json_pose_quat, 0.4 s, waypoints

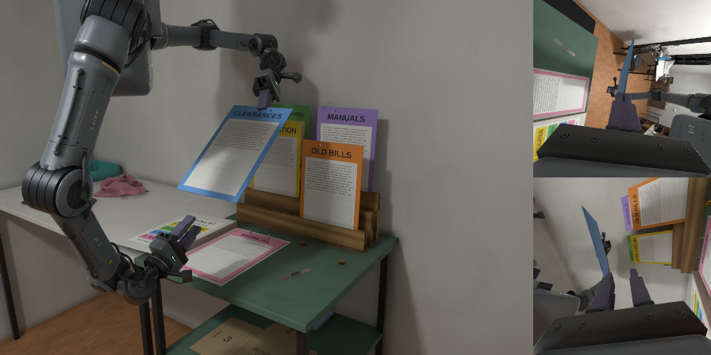R 166 -101 179, 65 60 47, 35 32 -88, 29. L 398 78 458, -32 -75 -58, -46 -42 79, 2. Base. Camera 143 -1180 595, 20 94 -26, 98 -21 -1
{"right": {"position": [0.166, -0.101, 0.179], "rotation": [0.785, -0.472, 0.206, -0.345], "gripper": 0.029}, "left": {"position": [0.398, 0.078, 0.458], "rotation": [0.456, 0.841, -0.290, -0.031], "gripper": 0.002}, "base": [0.000, 0.000, 0.000]}

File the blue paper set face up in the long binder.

{"right": {"position": [0.175, -0.115, 0.226], "rotation": [0.823, -0.399, 0.176, -0.364], "gripper": 0.032}, "left": {"rotation": [0.459, 0.839, -0.291, -0.032], "gripper": 0.000}}
